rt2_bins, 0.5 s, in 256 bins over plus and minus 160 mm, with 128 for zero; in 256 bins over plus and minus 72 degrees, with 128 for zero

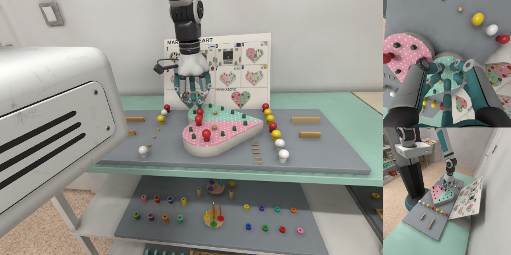R 592 54 915, 1 0 -100, 99 -12 1, 27, tips 0 -22 145, 21 -7 146, 13 17 145, -12 18 145, -21 -7 146. Base. Camera 58 -228 1179, 75 42 -52, 45 -89 -8

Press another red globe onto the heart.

0 158 208 128 128 128 122 204 128 127 128 128 128 128 128 129 128 128 128 128 127 128 129 128 128 128
